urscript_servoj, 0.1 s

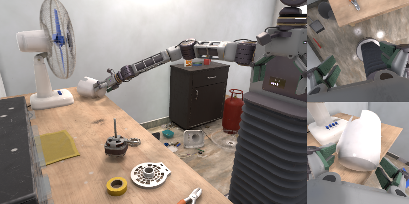R joints 95 81 -119 63 -137 25 92, 608 -902 60, 59 -61 -53, -80 -51 -31, 112. L joints 120 47 -90 114 -62 101 -111, 437 135 322, 0 0 -100, 0 -100 0, 112. Torso joints 336. Camera 1003 439 490, -48 -80 -36, -86 51 0
servoj([1.6640, 1.4084, -2.0837, 1.0959, -2.3907, 0.4354, 1.6131]) # right
rq_move(0) # right
servoj([2.0930, 0.8187, -1.5720, 1.9814, -1.0846, 1.7693, -1.9290]) # left
rq_move(0) # left
set_torso([0.336])

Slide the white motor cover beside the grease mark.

servoj([1.6606, 1.4118, -2.0805, 1.0999, -2.4106, 0.4321, 1.6320]) # right
rq_move(27) # right
